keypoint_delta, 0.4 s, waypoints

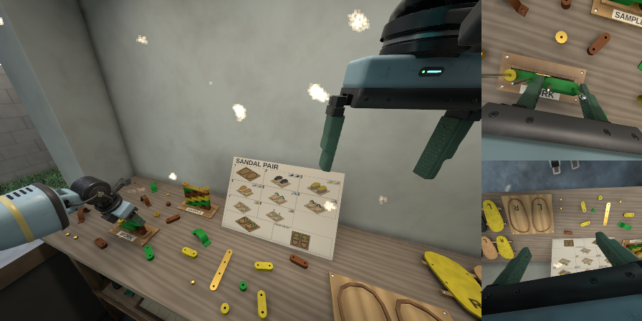R 178 96 191, 0 100 0, -99 0 16, 110. L -404 469 458, 13 92 36, 93 0 -36, 58. Base. Camera 547, 0 43 90, 100 0 0

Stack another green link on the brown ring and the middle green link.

R500500500 L499519498491499506510499499 B500500500
